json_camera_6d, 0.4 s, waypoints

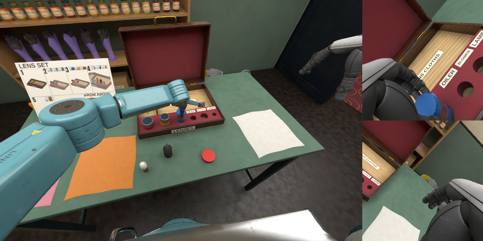R 369 -102 365, 0 64 77, -14 -76 64, 96, tips 15 -12 123, 21 106 124, 4 106 125. L 4 -43 667, 0 65 76, 0 76 -65, 36, tips 15 -21 124, 22 -71 125, 4 -73 125. Base. Head -8 50. Camera 585, 0 -64 -77
{"right": {"position": [0.369, -0.102, 0.365], "rotation": [-0.990, 0.107, -0.090, -0.140, -0.758, 0.637], "gripper": 0.096, "thumb": [0.015, -0.012, 0.123], "index": [0.021, 0.106, 0.124], "middle": [0.004, 0.106, 0.125]}, "left": {"position": [0.004, -0.043, 0.667], "rotation": [1.000, 0.001, -0.003, -0.003, 0.764, -0.646], "gripper": 0.036, "thumb": [0.015, -0.021, 0.124], "index": [0.022, -0.071, 0.125], "middle": [0.004, -0.073, 0.125]}, "base": [0.000, 0.000, 0.000], "head": [-0.141, 0.871]}

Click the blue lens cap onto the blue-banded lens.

{"right": {"position": [0.369, -0.102, 0.365], "rotation": [-0.990, 0.107, -0.090, -0.140, -0.758, 0.637], "gripper": 0.096, "thumb": [0.015, -0.012, 0.123], "index": [0.021, 0.106, 0.124], "middle": [0.004, 0.106, 0.125]}, "left": {"position": [0.004, -0.040, 0.671], "rotation": [1.000, 0.001, -0.002, -0.002, 0.763, -0.646], "gripper": 0.021, "thumb": [0.019, -0.049, 0.116], "index": [0.020, -0.054, 0.120], "middle": [0.004, -0.062, 0.122]}, "base": [0.000, 0.000, 0.000], "head": [-0.140, 0.872]}
